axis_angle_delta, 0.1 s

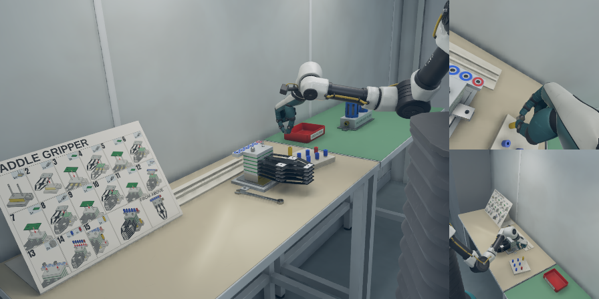R 448 -505 986, -3 0 -100, 74 -67 -2, 1, tips 16 35 123, 16 59 124, 7 45 63, -11 43 56, -22 42 51. Base. Camera 383 853 1394, 20 -92 -33, -98 -19 -7

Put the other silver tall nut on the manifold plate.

position: 1.7 2.2 1.1; rotation: 0.03 -0.01 1.00 19.5; gripper: 0.0; thumb: 0.1 0.9 -0.3; index: 0.1 -0.9 -0.3; middle: 0.0 -0.1 0.0; ring: 0.0 0.0 0.0; little: 0.1 0.0 0.1
base: 0.0 0.0 0.0
